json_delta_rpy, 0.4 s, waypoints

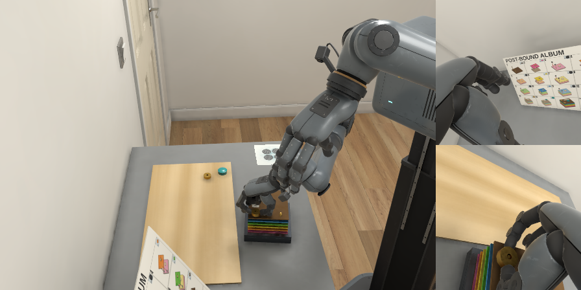R 445 -234 937, 0 1 -100, 46 -89 -1, 9, tips 16 28 108, 25 63 109, 6 45 64, -13 42 57. L 603 59 1367, 0 0 -100, -100 0 0, 96, tips 17 13 122, 29 -106 123, 6 -107 125, -18 -107 121. Base. Camera 1103 476 1858, -49 -66 -58, -79 61 -3

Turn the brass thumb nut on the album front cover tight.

{"right": {"position": {"x": 1.0, "y": -0.2, "z": 2.0}, "rotation": {"roll": -0.1, "pitch": 0.1, "yaw": 6.0}, "grip": 0.11, "thumb": {"thumb_x": 0.0, "thumb_y": -1.0, "thumb_z": 0.0}, "index": {"index_x": 0.0, "index_y": 1.1, "index_z": 0.1}, "middle": {"middle_x": 0.0, "middle_y": 0.0, "middle_z": -0.1}, "ring": {"ring_x": 0.2, "ring_y": -0.7, "ring_z": 0.4}}, "left": {"position": {"x": 0.2, "y": 0.9, "z": -0.1}}, "base": {"forward": 0.1, "left": 0.0, "turn_left": 0.0}}
